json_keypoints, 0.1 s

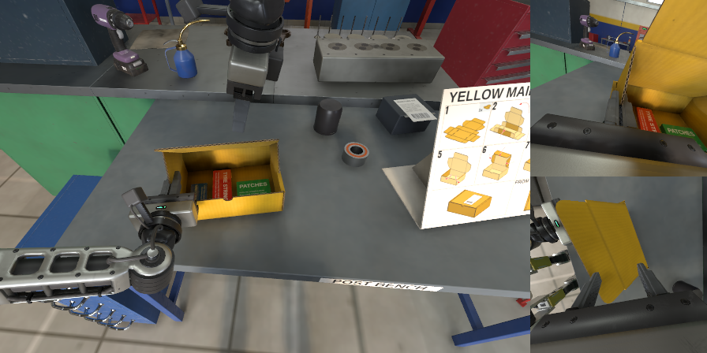R 475 42 262, 15 20 -97, 99 -5 15, 64. L 462 199 97, 99 12 -12, 12 -99 -1, 2. Base. Head 0 49. Camera 118 0 498, 66 0 -75, 0 -100 0
{"right": {"points": [456.9, 17.1, 377.6, 433.6, 43.5, 255.4, 517.0, 39.6, 267.7]}, "left": {"points": [343.3, 185.1, 112.0, 462.8, 188.2, 97.2, 460.2, 210.2, 97.5]}, "base": [0.0, 0.0, 0.000], "head": [0.001, 0.855]}

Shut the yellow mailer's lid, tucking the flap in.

{"right": {"points": [454.0, 72.8, 376.1, 434.5, 81.4, 250.7, 517.3, 85.4, 266.5]}, "left": {"points": [343.3, 185.3, 111.9, 462.7, 189.2, 97.0, 460.4, 209.4, 97.1]}}
